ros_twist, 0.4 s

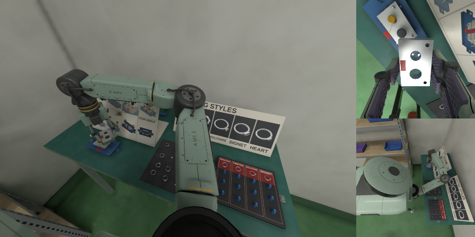R 467 455 912, 0 -1 -100, 83 -55 0, 48. Base. Head 20 42. Camera 235 29 1335, 70 25 -67, 34 -94 0

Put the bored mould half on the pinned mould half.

twist: {linear: {x: -0.007, y: 0.136, z: -0.041}, angular: {x: -0.01, y: 0.00, z: 1.26}}
gripper: {position: 0.038}
cmd_vel: {linear: {x: 0.000, y: 0.000}, angular: {z: 0.000}}
head: {pan: 0.00, tilt: 0.00}
